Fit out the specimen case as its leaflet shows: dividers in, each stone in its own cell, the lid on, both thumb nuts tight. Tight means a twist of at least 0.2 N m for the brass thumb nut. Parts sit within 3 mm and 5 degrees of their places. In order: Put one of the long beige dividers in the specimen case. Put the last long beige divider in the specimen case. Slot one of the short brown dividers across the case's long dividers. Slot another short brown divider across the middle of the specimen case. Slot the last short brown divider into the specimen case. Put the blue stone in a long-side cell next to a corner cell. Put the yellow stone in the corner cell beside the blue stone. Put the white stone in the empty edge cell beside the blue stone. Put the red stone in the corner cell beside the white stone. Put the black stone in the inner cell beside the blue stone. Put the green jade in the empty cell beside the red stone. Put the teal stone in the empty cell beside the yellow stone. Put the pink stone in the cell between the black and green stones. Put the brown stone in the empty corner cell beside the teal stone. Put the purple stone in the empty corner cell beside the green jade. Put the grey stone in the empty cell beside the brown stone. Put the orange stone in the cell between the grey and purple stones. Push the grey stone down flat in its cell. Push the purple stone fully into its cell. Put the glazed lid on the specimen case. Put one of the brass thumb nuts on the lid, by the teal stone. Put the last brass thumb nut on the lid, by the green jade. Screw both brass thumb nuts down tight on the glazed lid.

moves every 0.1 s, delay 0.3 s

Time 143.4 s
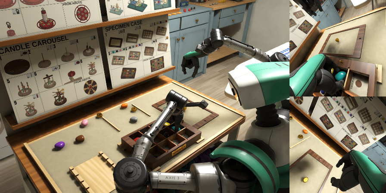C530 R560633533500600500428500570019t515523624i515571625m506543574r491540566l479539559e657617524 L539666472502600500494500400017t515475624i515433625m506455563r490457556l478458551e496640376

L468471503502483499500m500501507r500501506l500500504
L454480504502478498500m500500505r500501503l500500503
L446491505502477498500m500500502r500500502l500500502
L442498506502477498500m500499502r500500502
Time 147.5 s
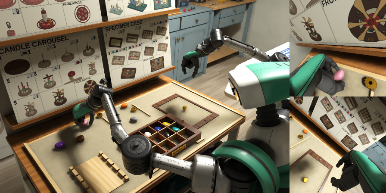C530 R560633533500600500428500570019t515523624i515571625m506543574r491540566l479539559e657617524 L438673486501598520600501494021t515478624i515428626m506456574r490460566l479461560e499639399

Lt500497500i500506500
Lt500496500i500502499
L500498500t500498500i500504499
L500495500t501494499i501508498m500500499r500500498l500500499
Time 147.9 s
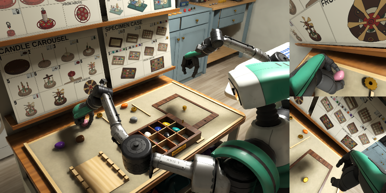C530 R560633533500600500428500570019t515523624i515571625m506543574r491540566l479539559e657617524 L437673487501598520600500494015t515475624i515434626m506456574r490460566l479461560e499639399

L501486500t501490497i502512497m500500497r500500497l500500497
L502475499t501489497i502512497l501500497e500486502
L507462497499500500500t501488497i502512497m500500497r500500497e501480501
L515456494497500500500m500500497r500500497l501499497e502479497
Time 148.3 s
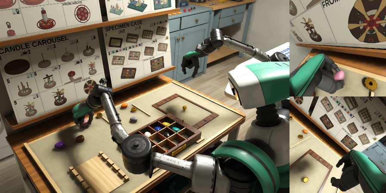C530 R560633533500600500428500570019t515523624i515571625m506543574r491540566l479539559e657617524 L437671487501598520600500495013t515474624i515436625m506456573r490460564l479461559e500638399

L530461489497501500500m500500497
L542474483497500499500m500500497r500500497l500500498
L550488479496500499500m500500497r500500497l500500498
L553496479496500499500
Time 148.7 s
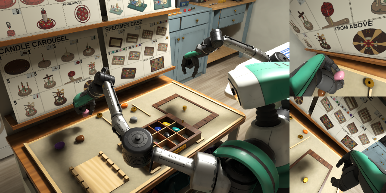C530 R560633533500600500428500570019t515523624i515571625m506543574r491540566l479539559e657617524 L444655484500598518600501494012t515473624i516436626m507456569r490460561l479460555e499630397

L554500479496500499500m500500497r500499498l500499498e496501477
L555501479496500499500e498498479
L555501479496500499500m500500497e499498484
L555499479496500499500m500499498r499499499l500499499e500496487
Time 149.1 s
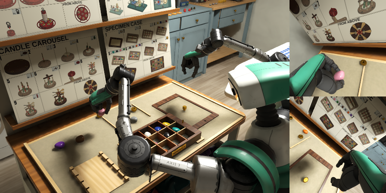C530 R560633533500600500428500570019t515523624i515571625m506543574r491540566l479539559e657617524 L465652475500599513600500494012t515473624i516436626m507456566r490460558l479460553e497631386

L554501479496500498500e501490489
L554501480496500498500e503480489
L554500479496500499500r500499499e506471491
Re500500500 L554501479496500499500e508468492
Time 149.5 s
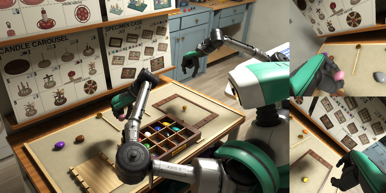C530 R560633533500600500428500570019t515523624i515571625m506543574r491540566l479539559e657617524 L487652466500600509600500494013t515473624i516436626m507455563r490459557l478459552e497628380

L552505480496500499500e509469494
L547511482496500498500e510471497
L533516488e508479499
L518517494497500499500e505486500
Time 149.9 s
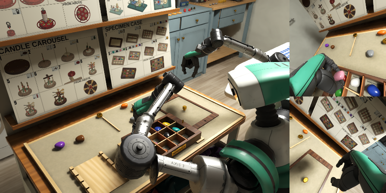C530 R560633533500600500428500570019t515523624i515571625m506543574r491540566l479539559e656617524 L508653457500600505600500494013t515473624i516436626m507455563r490458556l478459551e499616376

L507512497e503493501
L502504499499500499500
hold
hold
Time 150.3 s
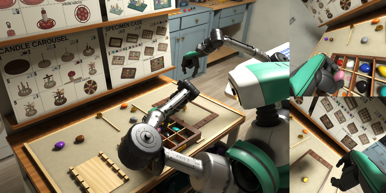C530 R560633533500600500428500570019t515523624i515571625m506543574r491540566l479539559e656617524 L518659453501600501600499494013t515473624i516436626m507455563r490458556l478459551e502610376

L499506500
L498513501
L499517501
L500516501
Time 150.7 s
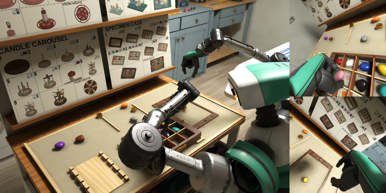C530 R560633533500600500428500570019t515523624i515571625m506543574r491540566l479539559e656617524 L518659453502600501600498494013t515473624i516436626m507455563r490458556l478459551e502610376

L500512500t502488497r500499499
L500509500
L500505500
hold
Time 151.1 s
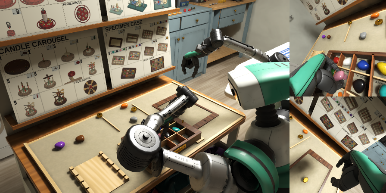C530 R560633533500600500428500570019t515523624i515571625m506543574r491540566l479539559e656617524 L517666453502600501600498494013t515473624i516436626m507455563r490458556l478459551e501613377

hold
hold
Lt501494499i500506498
L500499499t499500500i500501500
L500498499t500501500i500499500
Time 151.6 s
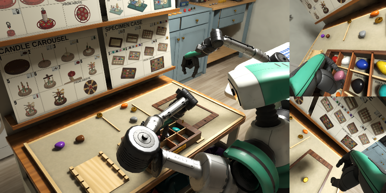C530 R560633533500600500428500570019t515523624i515571625m506543574r491540566l479539559e656617524 L517667453502600501600498494013t515473624i516436626m507455563r490457556l478459551e500614377

Lt500502500i500499500
L500497500t500502500i500498500
L500494500t500503500i500497500
L501486500500501500500t500503500i500494500m500501505r500501504l500501502
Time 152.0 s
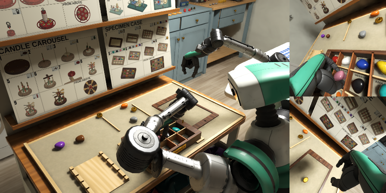C530 R560633533500600500428500570019t515523624i515571625m506543574r491540566l479539559e656617524 L517667453502600501600498494016t515475624i516434626m507455563r490457556l478459551e501613377

L498477500501503500500t500502500m500501506r500501503l500502505
L484471500501509500500t500501500m500500506r500502507l500501504e503495480
L468471500500515500500t500499500i500500499m500500506r500501504
L454480501500520500500m500501505l500500502
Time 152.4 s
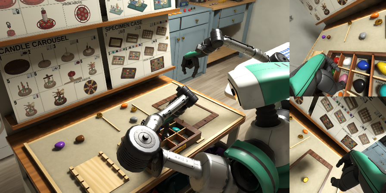C530 R560633533500600500428500570019t515523624i515571625m506543574r491540566l479539559e656617524 L517662454502600501600498492020t515478624i516429626m507456567r490458558l478460553e501612376

L446491502500521501500i499500500m500501504r500500502
L442498502501522501500r500500502
L442499502501522501500r500500502l501500502
L442500502501522501500r500500502e501513483
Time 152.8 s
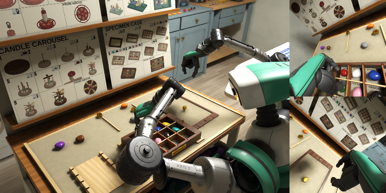C530 R560633533500600500428500570019t515523624i515571625m506543574r491540566l479539559e657617524 L500653455502600501594498467019t515477624i515429625m507457573r490459563l478460557e501616364

L442500502501521501500r500500502
L442500503501521501500l500500501
L442500503501522501500l500501501
L442501503502522501500
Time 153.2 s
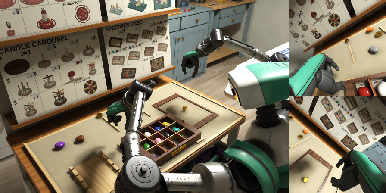C530 R560633533500600500428500570019t515523624i515571625m506543574r491540566l479539559e656617524 L476653456502600501580499440020t515477624i515428626m507457574r490459565l479460558e500622357

L443502502502521501500
L447510503501521501500
L455518503501520501500
L471524503501515501500e495508520
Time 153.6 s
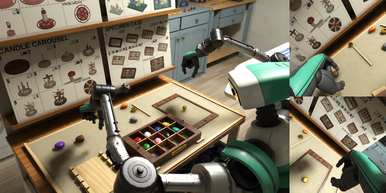C530 R560633533500600500428500570019t515523624i515571625m506543574r491540566l479539559e656617524 L452654458502600502558500418020t515477624i515428626m507457574r490459566l479461559e498625362

L486522501501510501500
L496513501501505501500
hold
hold
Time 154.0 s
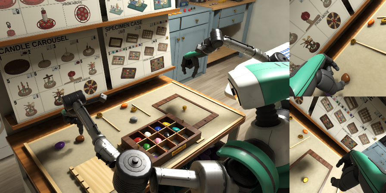C530 R559633533500600500428500570019t515523624i515571625m506543574r491540566l479539559e656617524 L438662459501600502538501408020t515477624i515428626m507457574r490459566l478461560e497628370

L501500500500500500500
Lt500503500i500498500
L500502499t500506500i500495500
L500505499
L500511500
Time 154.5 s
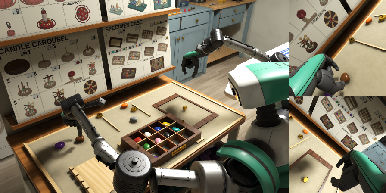C530 R560633533500600500428500570019t515523624i515571625m506543574r491540566l479539559e657617524 L438663459501600502537502407020t515477624i515428626m507457574r490459566l479461560e497629370

L501515500
L501517500
L500515500
L500511500
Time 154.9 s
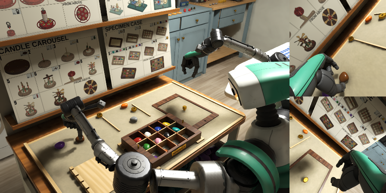C530 R560633533500600500428500570019t515523624i515571625m506543574r491540566l479539559e657617524 L438667459501600502537502407028t515483624i515423626m507457574r490459566l478461560e496630370

L500505500
L500502500
hold
hold
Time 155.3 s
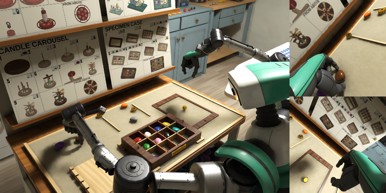C530 R560633533500600500428500570019t515523624i515571625m506543574r491540566l479539559e657617524 L438672459501600502537502407028t515483624i515423626m507457574r490459566l478461560e496632369

hold
L501500499t500494500i500506500
hold
Li500507500
L500500500t500496500i500507500
Lt500497500i500507500
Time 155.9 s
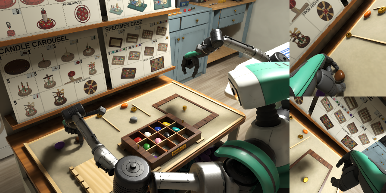C530 R560633533500600500428500570019t515523624i515571625m506543574r491540566l479539559e657617524 L438673459501600502537502407027t515482624i515424626m507457574r490459566l478461560e496632369

Lt500497500i501507499
Lt500501500i500503499
Lt500496499i501506498
L500498500t501490498i501509498m500500497r500500497l501499498
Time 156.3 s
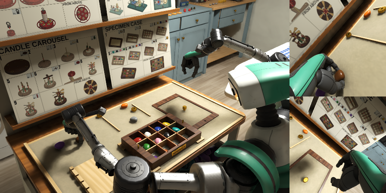C530 R560633533500600500428500570019t515523624i515571625m506543574r491540566l479539559e657617524 L438673459501600502537502407016t515476624i515433626m507457574r490459566l478461560e496633369

L500496500t501487497i502511497
L501487500m500500497r500500497l501500497
L502476500500501500500i502511497m500500497r500500497l500500498
L507462500500502500500i501511497m500500497l500500498e502484502
